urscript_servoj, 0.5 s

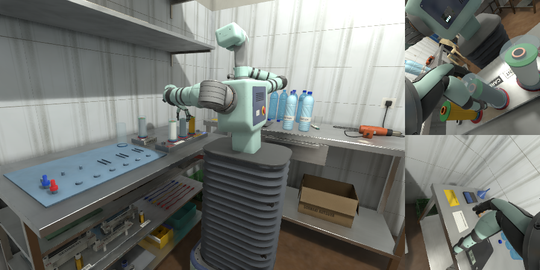R joints 110 139 -80 136 -140 119 -145, 270 -506 313, 0 0 -100, 50 -87 1, 81, tips 13 -10 103, 18 89 104, 3 90 105. L joints 94 2 -57 38 164 -144 -55, 447 -88 153, 0 0 -100, 99 13 0, 56, tips 11 -5 105, 20 -74 106, 5 -74 105. Torso joints 254. Base. Camera -303 924 393, 49 -83 -26, -86 -52 3
servoj([1.9128, 2.4238, -1.3986, 2.3655, -2.4441, 2.0707, -2.5302]) # right
rq_move(0) # right
set_thumb([0.013, -0.010, 0.103]) # right
set_index([0.018, 0.089, 0.104]) # right
set_middle([0.003, 0.090, 0.105]) # right
servoj([1.6372, 0.0291, -0.9999, 0.6649, 2.8549, -2.5191, -0.9581]) # left
rq_move(79) # left
set_thumb([0.011, -0.005, 0.105]) # left
set_index([0.020, -0.074, 0.106]) # left
set_middle([0.005, -0.074, 0.105]) # left
set_torso([0.254])
set_base([0.000, 0.000, 0.0000])

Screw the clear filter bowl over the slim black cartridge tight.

servoj([1.9137, 2.4272, -1.3995, 2.3654, -2.4430, 2.0686, -2.5322]) # right
servoj([1.4333, 0.2958, -0.9238, 1.2120, 2.3611, -1.8157, -0.5228]) # left
rq_move(43) # left
set_thumb([0.012, 0.001, 0.105]) # left
set_index([0.020, -0.079, 0.106]) # left
set_middle([0.006, -0.079, 0.106]) # left
set_base([0.000, 0.000, 0.0001])
